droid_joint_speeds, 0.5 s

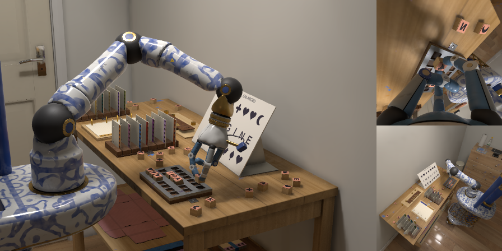R joints -31 59 -70 99 42 80 128, 440 -123 58, -35 -2 -94, -94 0 35, 28, tips 0 29 103, 16 8 146, -18 8 146. Torso joints 532. Base. Camera -287 -1390 679, 45 84 -31, 88 -47 0

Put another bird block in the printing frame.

[0.01, 0.02, 0.03, 0.00, 0.02, -0.02, 0.00, 0.91, 0.000, 0.000, 0.000, 0.000, 0.000, 0.000, 0.000, 0.000, 0.000, 0.000, 0.000, 0.000, 0.000]
